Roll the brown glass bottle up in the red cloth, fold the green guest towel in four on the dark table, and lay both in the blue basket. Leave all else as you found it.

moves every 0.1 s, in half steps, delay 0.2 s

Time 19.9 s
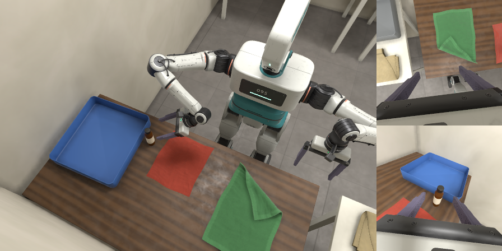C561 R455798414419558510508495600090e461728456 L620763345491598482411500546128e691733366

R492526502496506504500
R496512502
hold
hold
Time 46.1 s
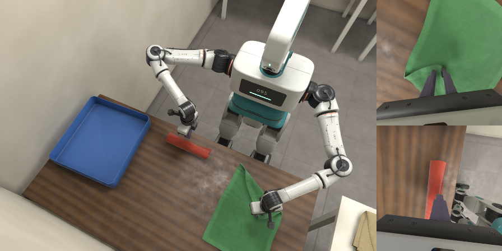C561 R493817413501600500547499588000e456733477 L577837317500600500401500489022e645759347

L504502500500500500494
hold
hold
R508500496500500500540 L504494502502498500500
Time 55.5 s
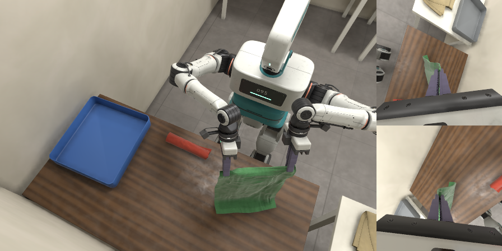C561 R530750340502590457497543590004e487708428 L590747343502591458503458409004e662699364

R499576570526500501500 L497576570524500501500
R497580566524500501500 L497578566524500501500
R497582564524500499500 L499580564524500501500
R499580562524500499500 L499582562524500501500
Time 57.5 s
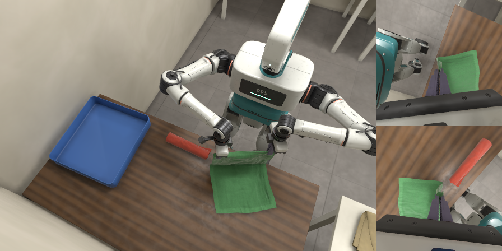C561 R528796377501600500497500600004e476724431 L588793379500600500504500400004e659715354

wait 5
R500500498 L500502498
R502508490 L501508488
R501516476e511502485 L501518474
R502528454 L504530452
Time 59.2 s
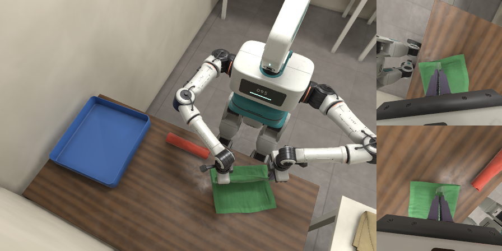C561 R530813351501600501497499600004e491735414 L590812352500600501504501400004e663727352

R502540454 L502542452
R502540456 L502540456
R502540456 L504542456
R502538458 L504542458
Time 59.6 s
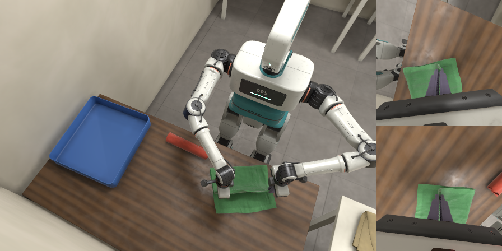C561 R530823339501600501496499600004e502744407 L591823340500600501504501400004e662733350

R500536462 L502538462
R499526470 L503528472
R499516482498500502526 L501518484500500500526
R500508492 L500508492
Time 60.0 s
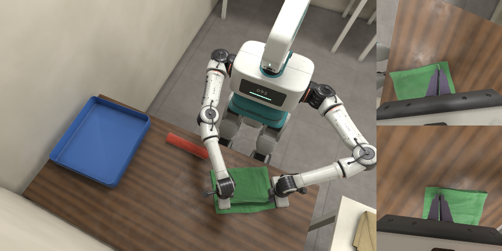C561 R531832330501600501496499600004e518752403 L592832331500600500504500400004e660738349

hold
hold
hold
hold
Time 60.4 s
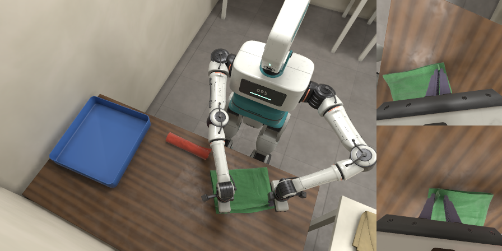C561 R531834328501600500496500600030e526755402 L592835329500600501504501400004e659739348

hold
hold
R500500498498500500510 L500500500498500500510
R500500492494500500500 L502500496494500498500
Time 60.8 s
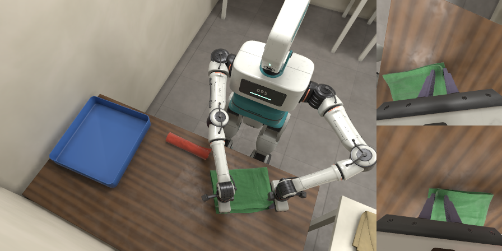C561 R531834328500600500496500600030e526755402 L592835329500600500504500400030e659739348

R499498482488500499500 L502500492488500499500
R499498470478500499500 L499498484478500499500e502482502
R500496462470500499500 L501496476470500499500
R500494460468500497500 L501494470468500499500
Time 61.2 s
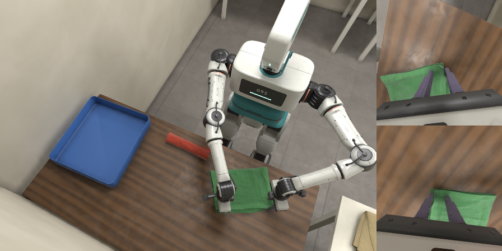C561 R531834326500600495496505600040e521754402 L593835328501600496504496400040e659739349

R502494460466500498500 L500494466466500500500
R502492462466500498500 L500492462466500500500
R502492466468500497500 L500492464468500499500
R501494472476500499500 L501494472476500499500
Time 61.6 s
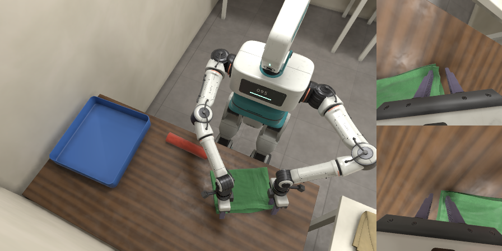C561 R531833317501596472496528596040e507751406 L593834322501596472504472404040e659736349

R501496482484500499500 L501498482484500499500
R502498490 L500498492492500498500
R500498498496500500500
L500500500
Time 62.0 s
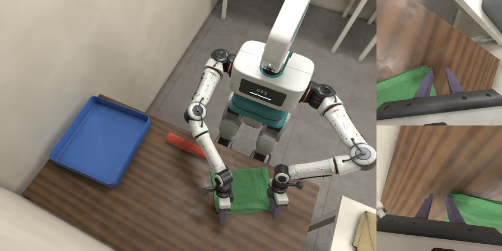C561 R532832312502589454497546589040e501750408 L593832315502589454504454411040e658736348

R498500500
hold
hold
R502492500502498500500 L500492500500502500500
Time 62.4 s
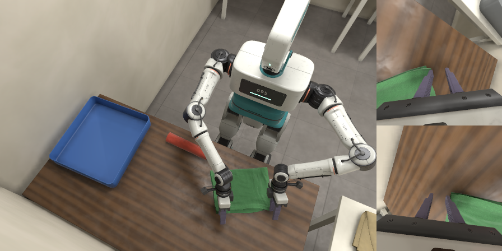C561 R531832311502588453497547588040e500750408 L593832315502588453503453412040e657736348

R502482500502496502500 L500480500500504500500
R502466502500492504500 L500466500502510498500
R504456508502488504500 L500456502502514494500
R513456517502482506500 L500456502504520492500e508470508
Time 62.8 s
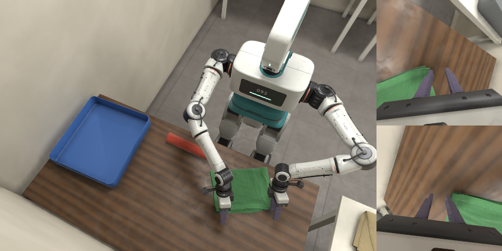C561 R532829311502589454495546588040e501749408 L593829315501589454501454411040e658735349

R523464527504478508500 L500464502506524492500e514470509
R530476535504478508500 L500476504506528490500
R538488544504478508514 L500486504506532490514
R540492548504476508500e492472506 L500492504506534490500
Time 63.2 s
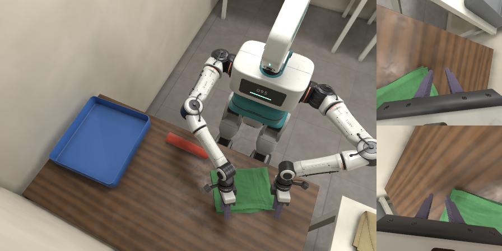C561 R535820316504590456480544587040e498743410 L593821316499590456484457411040e661729350

R540492548504476508500 L502494504505534488500
R540492548504476508500 L502494506505532488500e514500503
R540494548504476508500 L502492504506532490500e516510503
R540494548504476508500 L502492504506534490500e514508503
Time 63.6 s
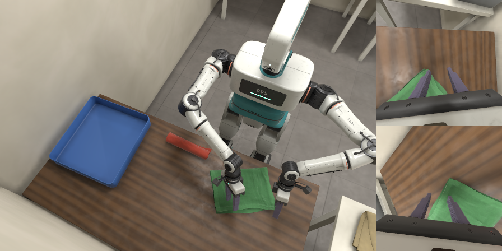C561 R544818326506591459462540583054e496737411 L593819317496592461458463417054e664727352

R542492548504476508500 L502494506507534488500
R542492548504476508500 L502494506507532488500
R540494548504474510500 L502494506506532490500
R542496544504474510500 L502494506506532490500
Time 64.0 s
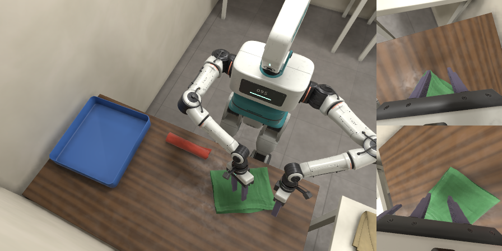C561 R553817337508592463445535576054e496733412 L593817318495594467435471429054e667728352

R546500542506472510500 L502498508506530490500
R546502540506470510500 L503502512504528490500
R548504538504468510500 L503504514504526492500
R548506536504468510500 L503506516506524492500
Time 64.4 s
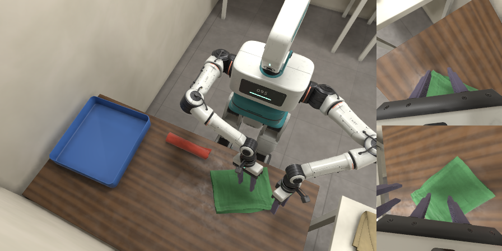C561 R563816347508594468428528563054e498730411 L594816320495596472419480446054e667728353

R550506536507468512500 L503508516506522492500
R550506536507466512500 L501508514504524492500
R548506534505466512500 L501506516504524492500
R548508534505468512500 L503506516504524492500
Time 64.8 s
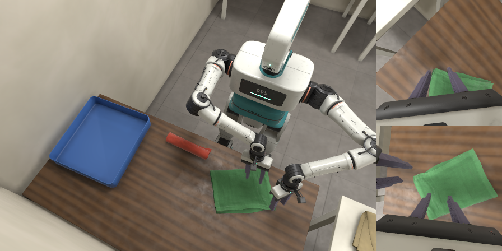C561 R575817356507596474410517541054e507729407 L594818323496597476408488463054e667728353

R548508534507468512500 L503508514504524492500e492494498
R554506538507466512500 L501506514506522492500
R556506539505464514500 L499504512505518488500
R550506536503466518500 L500506510505512484500
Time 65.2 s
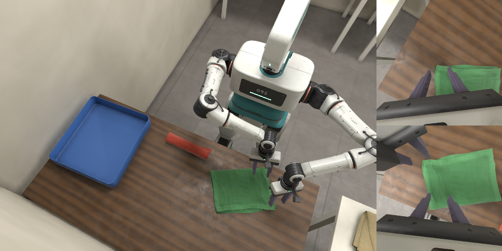C561 R583819362506598479403511522054e512730405 L595819327495598479402491482054e668728353

R535504524501474514500 L505506512505512486500
R525502517500482508500 L502504508504510492500
R514502509500490506500 L502502504502506496500
R504502504
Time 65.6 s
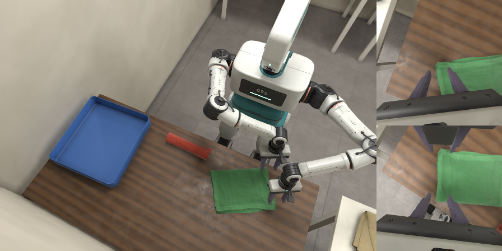C561 R593820369502598482400502498054e524730403 L595820329500598482400499495054e664728352

hold
R500500500
hold
R500502500 L500502500
R496516502500498502500 L500516500500500502500
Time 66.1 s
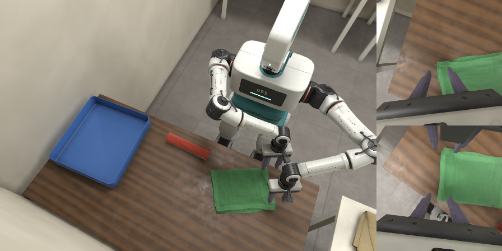C561 R594820370501598482400500497054e525730403 L595821329501599483400500496054e664728352

R492532502500498504500e502524496 L500532496500498504500
R492550504500498506500e502554492 L500552494500498506500
R490562504500498506500e502572492 L500562492498498508500
R492554502500500504500e498566496 L502554496
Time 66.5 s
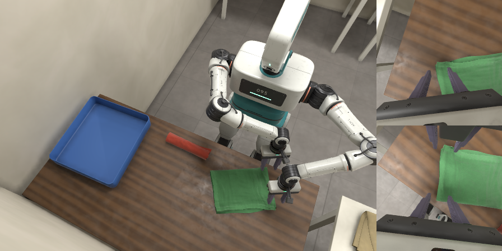C561 R593825370499598482400498496054e525733402 L595825329499599483400498495054e664729351

R496538502e496552500 L502538498e508538498
R500524500e498532500 L500524500e506528498
R500516500 L500516500
hold
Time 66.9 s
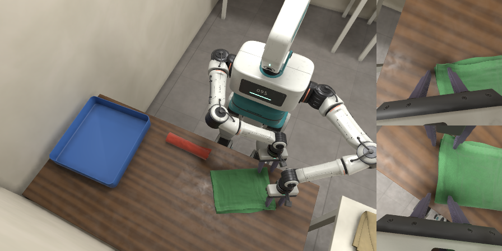C561 R592835371497598483400496496054e525746401 L595836328496598482400495495054e665736350

R500502500
R500502500500500500460 L500504500500500500460
R500500500500500500460 L500504500500500500460
R500500500500500500460 L500504500500500500460
hold
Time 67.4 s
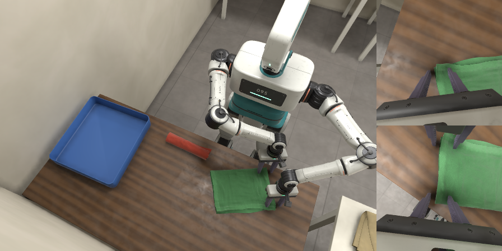C561 R592837371496598483400495496054e525748401 L595837328496598482400495495054e665738350

L504504502502500498460
R502500500500500500490
R502502500500500500492
R500502500500500500490
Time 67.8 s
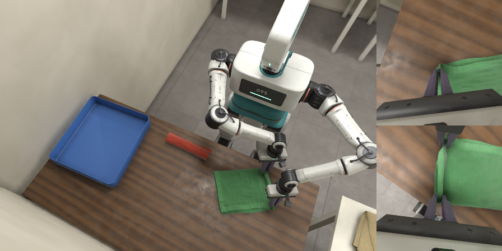C561 R592836371496598482400495496022e525748401 L595837328495598482400494495009e665738350

R500502500500500500490
R500502500500500500490
R502504502502500500495
R500504502502500500493
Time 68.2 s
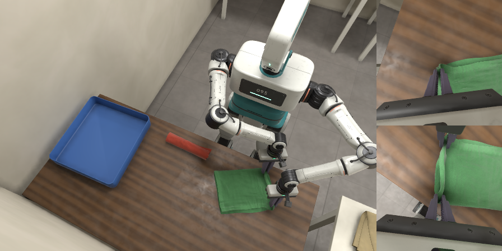C561 R591836371496598482400495496011e525748401 L595837328495598482400494495009e665738350

R500502502500500500493
R502504502500498498495
R502504502502498500495
R500504502502500500495
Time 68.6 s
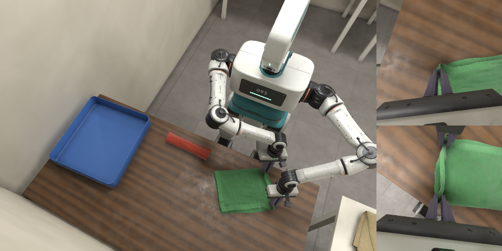C561 R592836371496598482400495496010e525748401 L595837328495598483400494495009e665738350

hold
hold
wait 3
R496492500502500498500 L498494500500500496500
R488478501502500496500 L490478500500500494500
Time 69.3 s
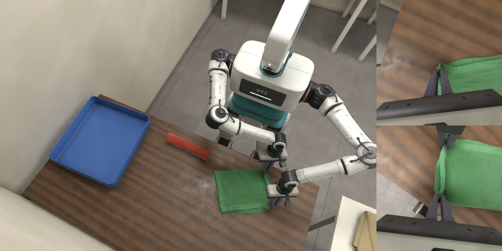C561 R592836371496598482400495495010e525748401 L595837328495598483400494495009e665738350

R472456501502500494500 L474456497500500492500
R460440500502500492500 L460438496500500492500
R448436498 L448436496
R444442499 L444442499500500498500
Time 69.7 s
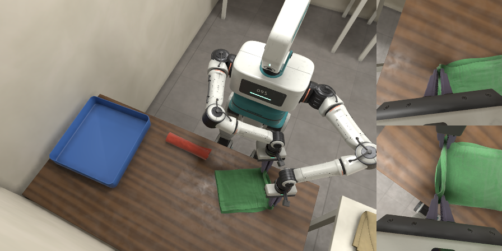C561 R589831371499598482400498495008e520745402 L592832328499598483400498495009e662736349

R456458498500500500500 L456458498
R472476499 L472474497
R486490501 L488488499
R496496500
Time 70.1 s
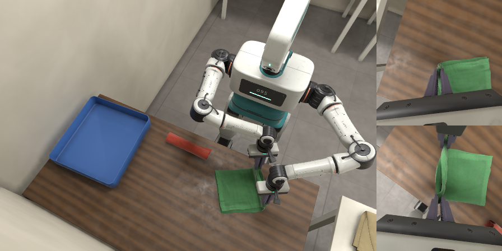C561 R578819370502598482400501495008e507738406 L581820328501598483400500495009e652730348

hold
hold
hold
R488498501 L488498499
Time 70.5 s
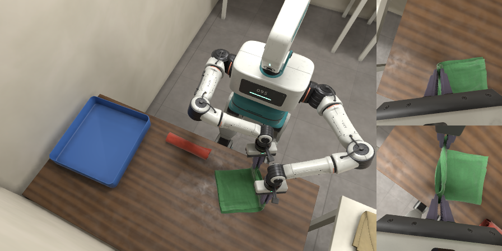C561 R576817370501598483400501495008e505737406 L580818327501598483400500495009e651730348

R472494499 L472494497
R450492498 L448492496e450490498
R434492499 L430492497
R422504498 L420504496
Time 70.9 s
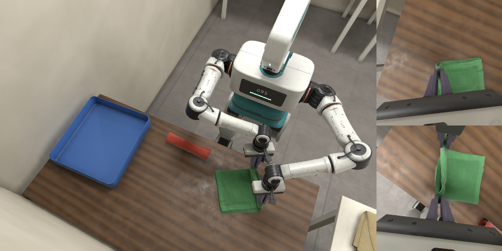C561 R572817370501598482400500495008e503737408 L576817327501599483400500495009e648730348

R420520498 L418520496
R426532497 L422530496
R434534499 L430534497
R442536499 L442536497
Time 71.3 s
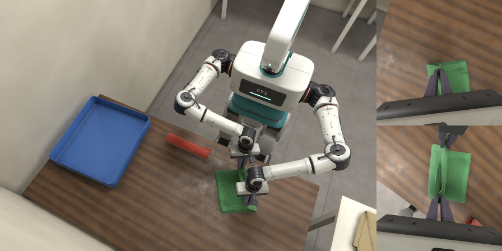C561 R555819369502598482400501495008e490737414 L558819326501599483400500495009e631731348

R452536498 L452534496
R456534498 L458534496
R462532500 L462532498
R472524499 L470524499
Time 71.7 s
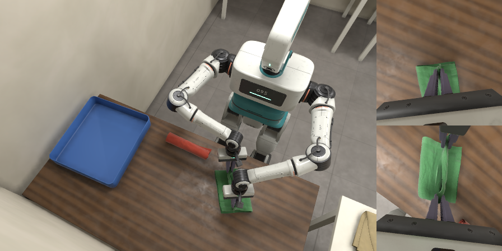C561 R543827368502598483400501495008e482741420 L546827326501599483400500495009e617738350

R482514501500500500522 L482514499498500500521
R492508500 L492506498
hold
R500500500
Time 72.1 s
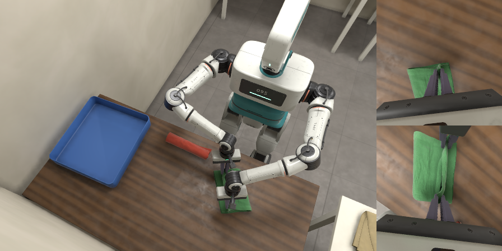C561 R538831368502598482400501495010e479744423 L540832325501598483400500495009e610742352

hold
hold
hold
hold
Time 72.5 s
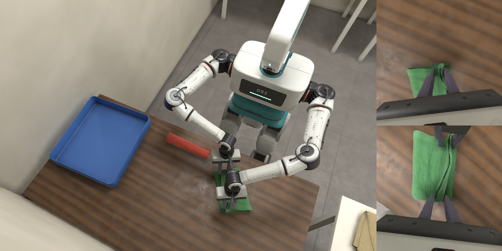C561 R538831368502598483400501495030e479744423 L540832325501598482400500495030e609742352

R500500500500500502515 L500500500500500500515
R494498498500500506500 L494500498500500506500
R486498499501500512500 L488500499501500512500
R478498499499500520500 L478498499499500522500
R468498499497500528500 L468496499499502530500
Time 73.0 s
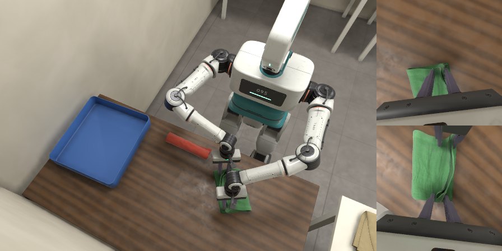C561 R537831368499598483400499495030e479744423 L539832325499598482400498495042e610742352

R462494498499500532500 L462494498499502532500
R460494498500500534500 L460494498499500532500
R458492498499500530500 L456494500499500530500
R458492500499500526500 L458494500499500526500
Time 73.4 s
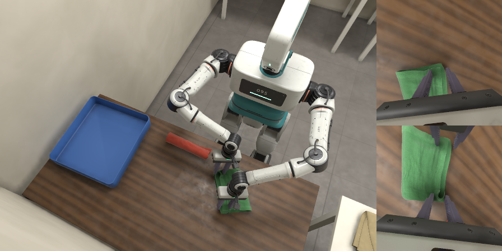C561 R531830368481596482402480495046e484740419 L533831325480596482402479495045e617743350

R466496500499500520500 L468496499499500518500
R478498499499500512500 L478496499499500512500
R488498499 L488498499
R496498500500500502500 L496500500500500502500
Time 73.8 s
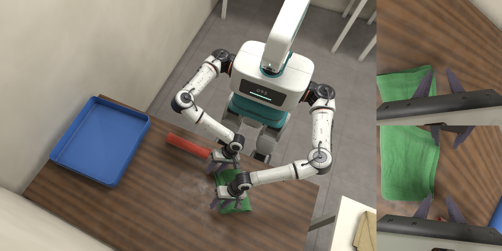C561 R522829368462591481408461495045e488738416 L525829325462591481408461495045e621746348

hold
hold
R502492502 L500490498
R500482504 L502478496
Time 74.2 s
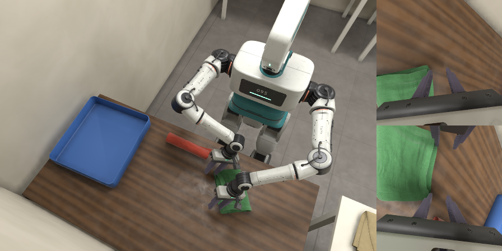C561 R520829368460589481409458495045e489737415 L523829324460589481409458496045e621746348

R500466506 L506462492
R500452508500502500500 L512450489500500496500e508464500
R502450510500508498500 L526442489501500488500
R508460510498514494500 L541444488501500482500
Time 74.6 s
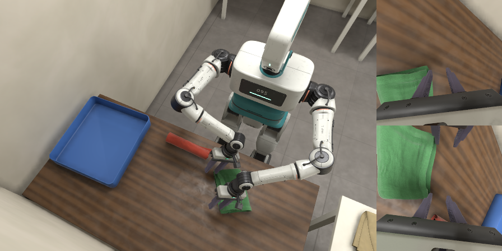C561 R521825368460589480409458495045e488735416 L523825323460589481409458496045e622744348

R510476506496522492500 L561454487501500474500
R514490503496528490507 L576466489501500468500
R516500503495530488500 L582472488502500466500
R518504501493532486500 L584474490503500468500
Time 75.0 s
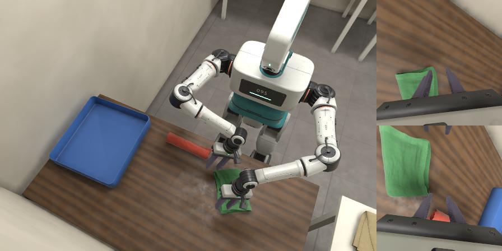C561 R522816370461591483408462506045e487731418 L533813321472594481405470495045e624735348

R518504501493532486500 L588474496501498472500
R518504501495532488500 L590476504499496478500
R518504501495532488500 L593482512497492484500
R518504501493532488500 L597486518498490490500
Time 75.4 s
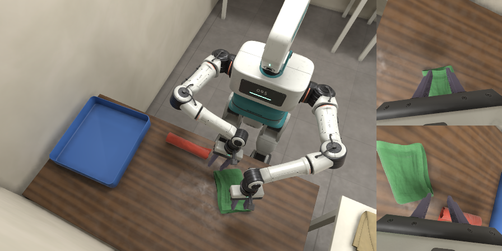C561 R526816371467594487409472529052e487733417 L551807319494598482400493495045e627728349

R518504501493532486500 L597486522498488496500e584474504
R518504501493532486500 L597486524496488498500
R518502501493532488500 L597486526496488498500
R518502499493532488500 L597488526498486498500
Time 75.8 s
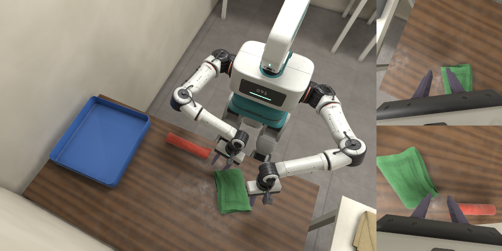C561 R530817371473596491417482552052e487735417 L572803323502598480401500488045e643723349

R518504499495532486500 L599488525498486498500
R518504499495532486500 L595488524496488498500
R520502499493532488500 L583488520498490498500
R520502499493532488500 L569490517498490498500
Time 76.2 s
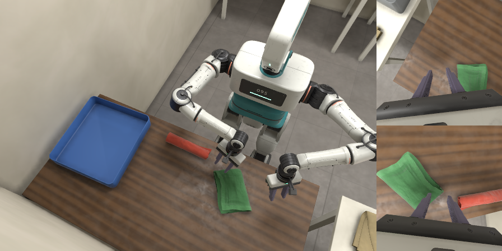C561 R534818371481598493431492572052e486737418 L594800329505597477402500479045e664721353

R518504499493532486500 L547494512
R518504499493532486500 L526498507500496498500
R518502499493532488500 L512498503
R518502499495532488500e494504504
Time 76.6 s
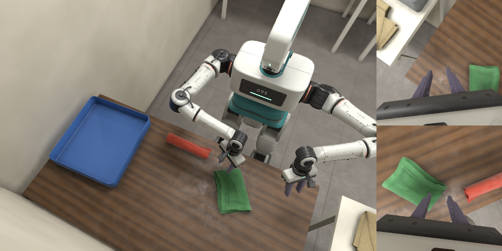C561 R538818371488599492451501587052e485739418 L609798333507597475404500472045e678723359

R518504499495532486500e492502506 L500500500500500500500
R518504499493530486500
R516502499493528488500
R514502499496524490500
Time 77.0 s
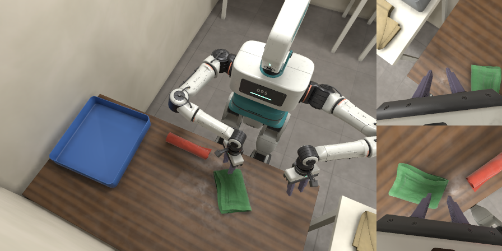C561 R542819371496599490474509596052e483741419 L610798333508597475404500471045e679724360

R508502500498518494500
R506500498498510496500
hold
hold
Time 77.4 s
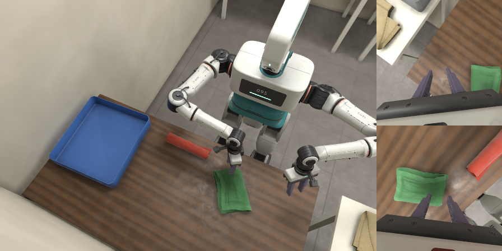C561 R545820371500599487493513599052e482742420 L610798333508597475404500471045e679724360

R500500500500500500500
hold
R500502500
R498518500500498500500
R496536500500496500500
R496550500500496500500
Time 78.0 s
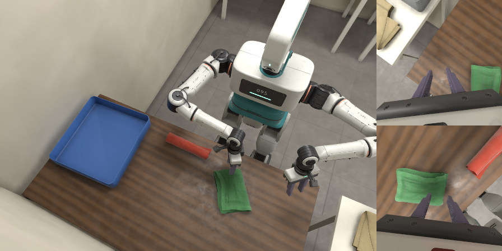C561 R545820370501599486495514599052e482742420 L610798333508597475404500471045e679724360

R496556498500496500500
R498552500
R500542500500498500500
R500528500
